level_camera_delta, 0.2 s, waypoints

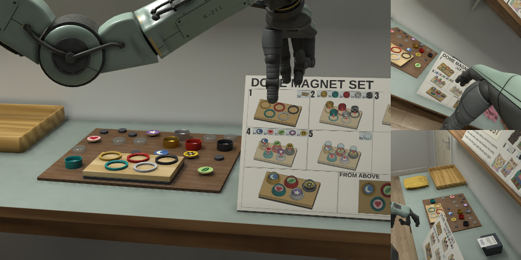R 150 311 1154, 0 100 0, 38 0 93, 115, tips 19 -13 147, 30 125 149, 8 126 150, -13 48 81. Base. Camera 622, -1 32 95, 100 3 0

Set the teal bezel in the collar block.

R496501501t500502501i500496501m500498500r500500499
